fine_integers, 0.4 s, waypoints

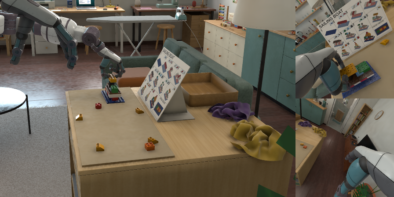R 632 -366 486, -1 0 -100, 100 0 -1, 119, tips 21 -14 152, 30 130 154, 6 130 155. L 691 688 114, -4 -2 -100, -96 -28 5, 13, tips 25 -34 134, 27 -80 135, 9 -55 79. Base. Camera 909 -1314 736, -1 94 -35, 100 2 2
63154,-36619,48601,-22141,-22246,145,11900,2130,-1356,15192,2994,12957,15361,575,13026,15452,69130,68778,11354,24819,-18556,-372,1321,2486,-3386,13363,2686,-7970,13530,890,-5525,7929,0,0,0

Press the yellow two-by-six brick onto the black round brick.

63189,-36603,48572,-22140,-22243,150,11900,2124,-1353,15192,2996,12954,15362,572,13023,15453,68832,68737,11247,24757,-18509,-385,0,2618,-4859,12772,2901,-6521,12840,891,-5528,7919,-9,-10,-3
